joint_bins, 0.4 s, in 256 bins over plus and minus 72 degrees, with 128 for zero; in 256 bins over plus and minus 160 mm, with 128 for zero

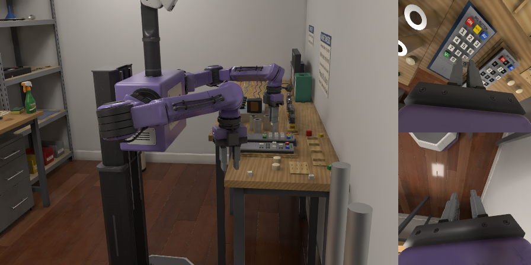R joints 152 80 38 131 66 112 -102, 374 -307 142, 0 0 -100, 92 38 0, 28. L joints 90 71 96 105 -50 -117 -77, 486 350 113, 0 1 -100, 50 -87 -1, 15. Torso joints 673. Base. Camera 524 -1441 589, -20 94 -29, 98 20 -3

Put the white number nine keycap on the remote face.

128 128 128 128 128 128 128 76 122 108 128 135 121 132 121 1 129 128 128 128
